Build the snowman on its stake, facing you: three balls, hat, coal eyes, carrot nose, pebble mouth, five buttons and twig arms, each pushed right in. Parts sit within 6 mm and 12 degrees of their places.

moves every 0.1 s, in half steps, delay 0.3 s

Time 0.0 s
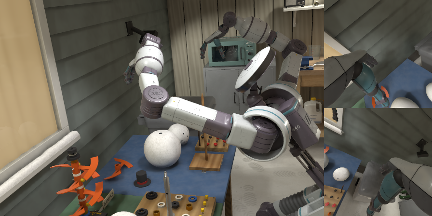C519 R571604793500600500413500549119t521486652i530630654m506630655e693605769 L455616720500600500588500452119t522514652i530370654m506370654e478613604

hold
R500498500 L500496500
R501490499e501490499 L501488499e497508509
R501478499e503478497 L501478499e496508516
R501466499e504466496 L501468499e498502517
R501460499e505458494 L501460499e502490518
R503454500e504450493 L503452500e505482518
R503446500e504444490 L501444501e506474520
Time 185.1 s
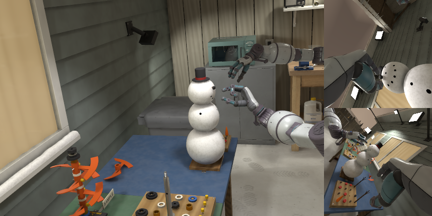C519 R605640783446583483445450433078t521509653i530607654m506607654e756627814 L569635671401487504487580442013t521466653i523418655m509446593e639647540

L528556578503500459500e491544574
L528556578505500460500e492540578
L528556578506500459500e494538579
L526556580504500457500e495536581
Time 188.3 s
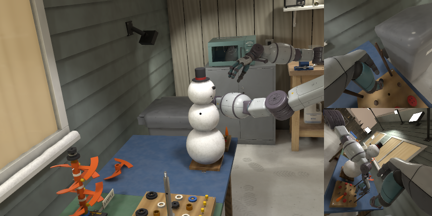C519 R605641784446583483445450433078t521509653i530607654m506607654e756627815 L542716754507599512588500453014t521466653i523418655m509446593e629645643

L500520500e500496506
L499540501e502492513
L500548500e502490516
L500536500e500490514
L499520499e500494508
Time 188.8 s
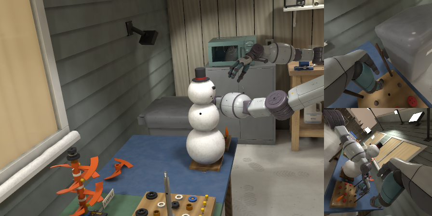C519 R605640784446583483445450433078t521509653i530607654m506607654e756627814 L542719753506599512588500453014t521466653i523418655m509446593e630644644

hold
hold
Lt500498500i500501500
Lt500495500i501505500
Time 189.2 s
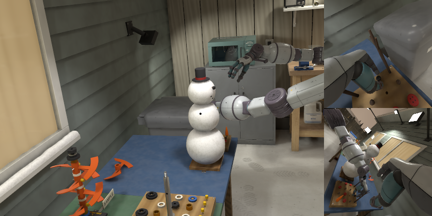C519 R605641784446583483445450433078t521509653i530607654m506607654e756627814 L542725754506599512588500453014t521466653i523418655m509446593e630643646

hold
Lt500496500i501505500
Lt500496500i500505500
Lt500496500
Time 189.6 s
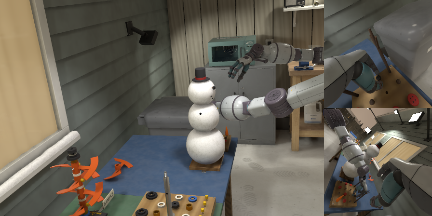C519 R605641784446583483445450433078t521509653i530607654m506607654e756627815 L542725753506599512588500453010t521463653i523421655m509446593e630643646

Lt500499500i500501500
Lt501496498i501504498m500500499
Lt500493497i501508497m500501496
Lt500491497i501509497
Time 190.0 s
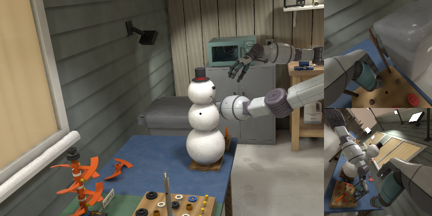C519 R605641784446583483445450433078t521509653i530607654m506607654e756627815 L542725754506599512588500453005t521460654i524424655m509446593e630643646

L500494500i501508498m500500496
L500468500t501492498m500500496e484486479
L501438499503498503500m500500496e472480457
L510422490509494508500m500500496
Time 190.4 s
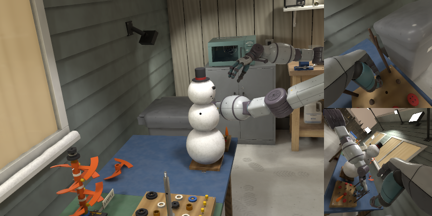C519 R605641784446583483445450433078t521509653i530607654m506607654e756627815 L542725754506599512588500453003t521459652i524425654m509447589e630643646

L522426482516490512500
L542438471522486518500m500500496
L558442462525484521500
L572446453525484521500m500500496
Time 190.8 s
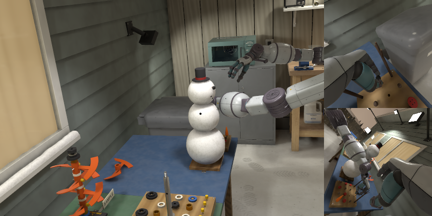C519 R605640784446583483445450433078t521509653i530607654m506607654e756627814 L543713753502599516589506456004t521459653i524425655m509446585e624642632

L579446448526484522500e522562386
L582444448528482523500e532562399
L583446447528482523500m500498499e541566413
L582444448528482523500e549566425
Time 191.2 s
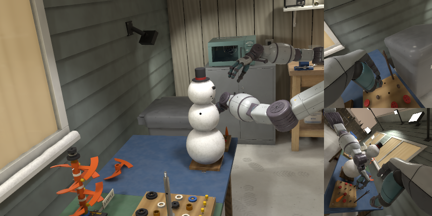C519 R605641784446583483445450433078t521509653i530607654m506607654e756627814 L554701745486594531591525468004t521459653i524425655m509446581e625653608

L581446447528482523500e553562435
L575444447528482523500e554558443
L566446444526482525500e552552450
L555446442525482523500e551548455
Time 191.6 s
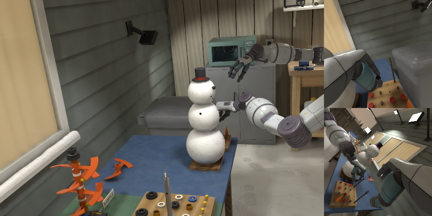C519 R605641784446583483445450433078t521509653i530607654m506607654e756627814 L570689735466582546589544486004t521459653i524425655m509444579e634666591

L544440439526482525500e547540459
L532438437526480525500e543532461
L522438433526480525500e537526464
L512432432526480525500e533520465
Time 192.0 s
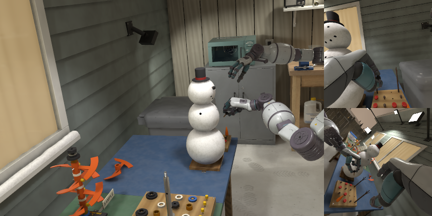C519 R605641784446583483445450433078t521509653i530607654m506607654e756627815 L581676724448566554581559506005t521459653i524425655m509444579e644675581

L502432431526482525500e529514467
L494432428526480525500e523510470
L489430427528480526500e518508473
L489432427528480526500e515506476
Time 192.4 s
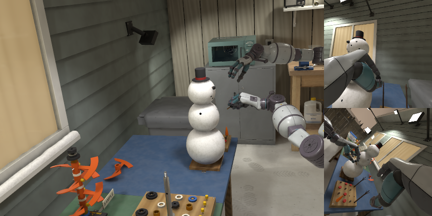C519 R605641784446583483445450433078t521509653i530607654m506607654e756627814 L585662711432546557568568527005t521459653i524425655m509444579e650679573

L489430430526482525500e512504481
L487428430526480525500e510502487
L488430428526480525500e507502490
L482430431528480526500e503500494
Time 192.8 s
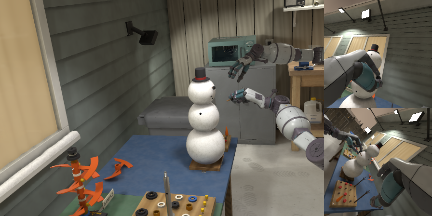C519 R605641784446583483445450433078t521509653i530607654m506607654e756627815 L583646696419523554552571548005t521459653i524425655m509444579e653679568

L473432436526480525500e496496502
L462444453522484521500e488494510
L454470482512490511500e484494517
L456490503e484494520
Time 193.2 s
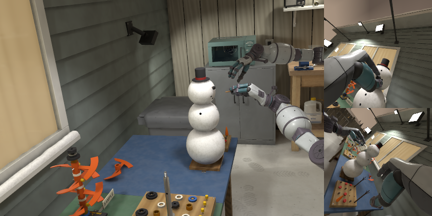C519 R605641784446583483445450433078t521509653i530607654m506607654e756627814 L580630682411499546533567566005t521459653i524425655m509444579e653679566

L468496508501498501500
L482500505
L490500502
hold
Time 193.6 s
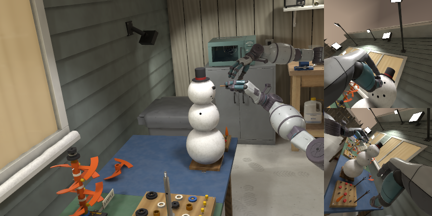C519 R605641784446583483445450433078t521509653i530607654m506607654e756627815 L572624678409490540525564573005t521459653i524425655m509444579e650677569

hold
hold
L490498507502496504500
L479494513503492506500
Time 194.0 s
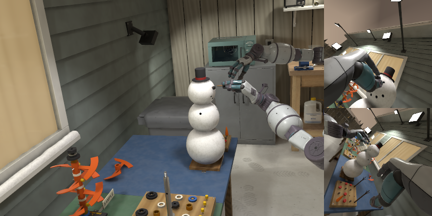C519 R605641784446583483445450433078t521509653i530607654m506607654e756627814 L570624678409489540524564573005t521459653i524425655m509444579e650677569

L474494516502494504500
L475496512
L476500508
L479500505e486492509
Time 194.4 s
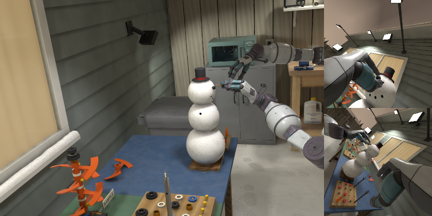C519 R605641783446583483445450433078t521509653i530607654m506607654e756627814 L567623680408487537520564574005t521459653i524425655m509444579e648677574

L479500505e486490509
L478500506t502494499i501506498
L485500505t500498500i500502500
Lt500501500i500499500
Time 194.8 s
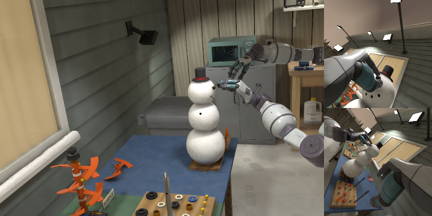C519 R605641783446583483445450433078t521509653i530607654m506607654e756627815 L563623682408486536520564574005t521459653i524425655m509444579e646676576

hold
Lt500501500i500499500
Lt500501500i500499500
Lt500503500i500497500
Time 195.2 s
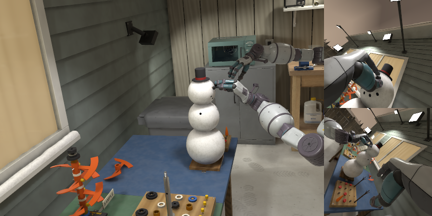C519 R605641784446583483445450433078t521509653i530607654m506607654e756627815 L560623682408487536520564574006t521461653i524424655m509444579e646676577

hold
Li499497500m500500502
Lm500502508
Lt500501500m500503506
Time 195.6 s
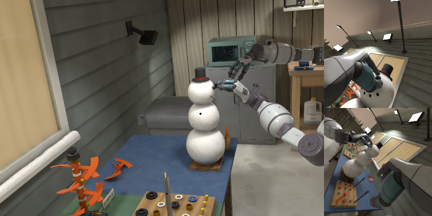C519 R605641784446583483445450433078t521509653i530607654m506607654e756627815 L560623682408487536520564574009t521463653i524422655m509444579e646676577

L500502500i500499500m500501509
L500504500m500500506
Lm500499506
L503502500
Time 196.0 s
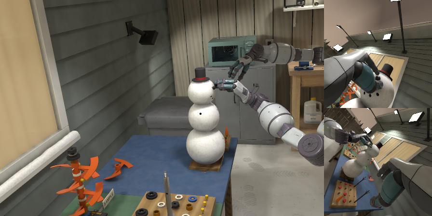C519 R605641784446583483445450433078t521509653i530607654m506607654e756627815 L560623682408487536520564574011t521464653i523419655m509447585e646676577

L522502494
L538504489m500500501
L535514498
L520520511e506508508
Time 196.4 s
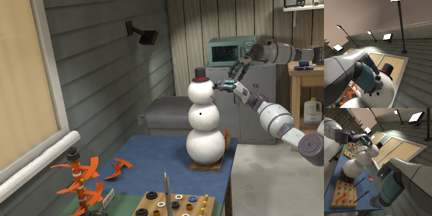C519 R605641784446583483445450433078t521509653i530607654m506607654e756627815 L560624682408487536520564574012t521464653i523419655m509446592e647676576

L508528521e503506517
L499524518
L493514513
L489504506
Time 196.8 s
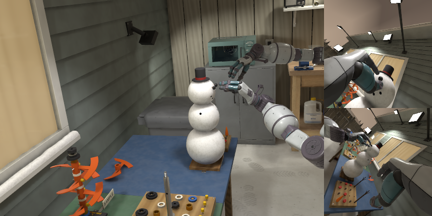C519 R605640783446583483445450433078t521509653i530607654m506607654e756627815 L567627682408487536520564574012t521465653i523419655m509446593e649679576

L492498503
L496498502
hold
hold
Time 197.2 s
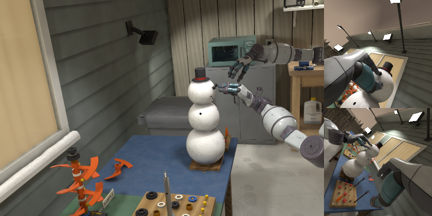C519 R605641784446583483445450433078t521509653i530607654m506607654e756627814 L565629685408486536520564574012t521465653i523419655m509446593e649679578

hold
L504500498t500501500
L527506498497500497500t500499500i500502500
L551514501491502492500t501496499i501506499m500500498e516510483
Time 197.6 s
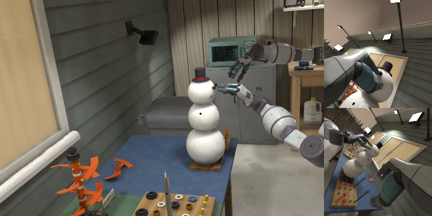C519 R605641784446583483445450433078t521509653i530607654m506607654e756627814 L565629685408487536520564574012t521465653i523419655m509446593e649679578

L552526521484506485500t501492499i501508498m500501496e514510485
L535532541477508478500t500501500i499500500m500500501e506504497
L520542555472510474500t500503501i499496501
L517544558471510473500m500499503
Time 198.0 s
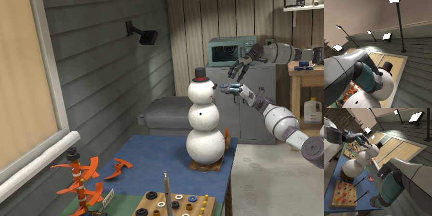C519 R605641784446583483445450433078t521509653i530607654m506607654e756627815 L571631685408492538523566572008t521463652i524422654m509446592e651680576

L517546558471510473500
L520544557471512473500e493500519
L520542555471512473500e488494522
L519542556471512473500e485494527
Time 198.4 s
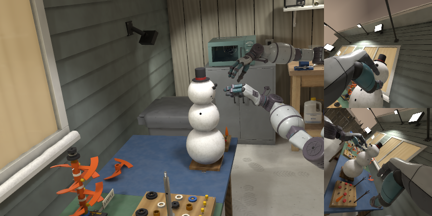C519 R605641784446583483445450433078t521509653i530607654m506607654e756627814 L576640696411515543539573556011t521464653i523420655m509446593e652682579

L517542558471510473500e487496534
L517546558471510473500e487496540
L519544559471510473500e486494544
L516544559471510473500e484492549
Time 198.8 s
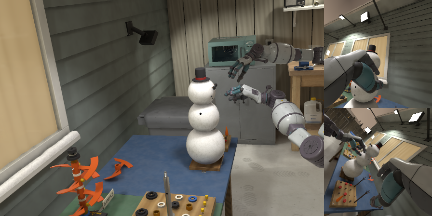C519 R605641783446583483445450433078t521509653i530607654m506607654e756627814 L580650707419540543557573538011t521464653i523420655m509446593e650681585

L516544559471512473500e484490551
L512544558471510473500e483488553
L509546558472510471500e483486556
L504548556472510471500e483484558
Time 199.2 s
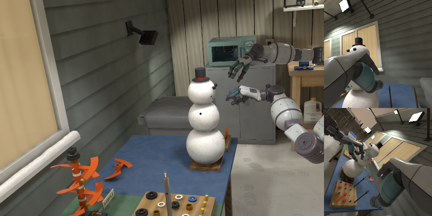C519 R605641784446583483445450433078t521509653i530607654m506607654e756627815 L584661719431562538571567519011t521464653i523420655m509446593e647679594

L503550555471512473500e483482558
L499552554471510473500e486480561
L494552553471510473500e486478564
L492552553472510471500e486474567
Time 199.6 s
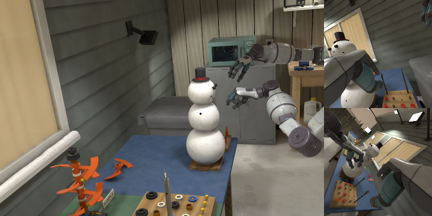C519 R605641784446583483445450433078t521509653i530607654m506607654e756627815 L587671730447580528584554502011t521464653i523420655m509446593e644676606

L489556553472510471500e486474567
L484556551472510474500
L480558550472510474500
L479560549472510474500
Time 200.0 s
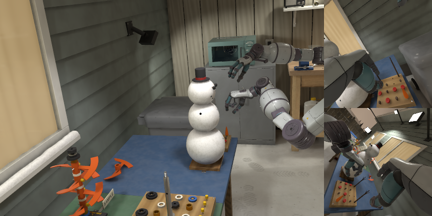C519 R605641784446583483445450433078t521509653i530607654m506607654e756627814 L587683740466593513592536486011t521464653i523420655m509446593e641672620

L479564549474510472500e490452578
L480568547475510474500e479438571
L484562532483508484500e476444546
L492554514491504492500e481464520
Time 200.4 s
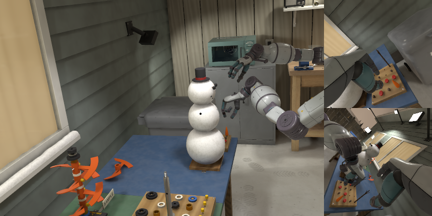C519 R605641784446583483445450433078t521509653i530607654m506607654e756627815 L584695750484599495596514474011t521464653i523420655m509446593e640664636

L497540503e484482502
L497524500501500499500e489486497
L500514500e490488496
L499506501e489486497
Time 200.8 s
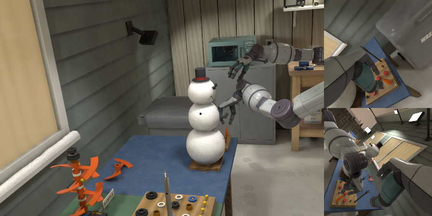C519 R605641784446583483445450433078t521509653i530607654m506607654e756627815 L582708755494598484595501470011t521464653i523420655m509446593e636656642

L500502500500500500500
L500502500
hold
hold
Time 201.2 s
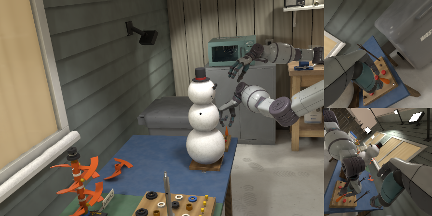C519 R605641784446583483445450433078t521509653i530607654m506607654e756627814 L581710755494599484595501470011t521464653i523420655m509446593e634653642

hold
L501520501e496494502
L503540503e492486503
L503548503499500499500e490482505
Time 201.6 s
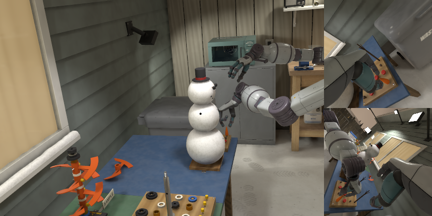C519 R605641784446583483445450433078t521509653i530607654m506607654e756627815 L581710755494599484595501470011t521464653i523420655m509446593e634653642

L503536503e490480505
L501522501e493488502
Le497494497
hold
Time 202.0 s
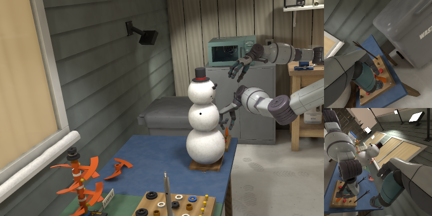C519 R605641784446583483445450433078t521509653i530607654m506607654e756627815 L582717755495598483595500469011t521464653i523420655m509446593e632650643

Lt500498500i500502500
Lt500495500i501505500
Lt500495500i501506500
Lt500495500i501506500
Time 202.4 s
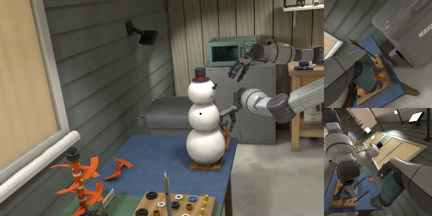C519 R605640784446583483445450433078t521509653i530607654m506607654e756627815 L582719755495598483595500469011t521464653i523420655m509446593e632649643

Lt500496500i501505500
Lt500496500i501505500
Lt500498499i500503499
Lt500495498i500506498m500500497
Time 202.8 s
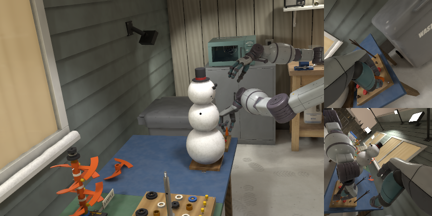C519 R605641784446583483445450433078t521509653i530607654m506607654e756627815 L582719755495598483595500469003t522459653i524426655m509446593e632649643

L500496500t501492497i501508497m500501496
L500466500
L500434497503500503500t501491498i502509497m500500496
L507408487509498514500m500500496e473478461
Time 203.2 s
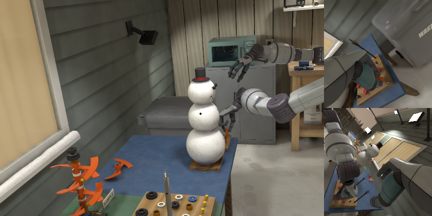C519 R605641784446583483445450433078t521509653i530607654m506607654e756627815 L582719755495598483595500469002t522458653i524428655m509446592e632649643

L515404473513494526500i501509497m500500496e470486441
L523404455517492535500m500500496e471492426
L528410441518492536500m500500496e475500419
L528414433518492536500e478498419
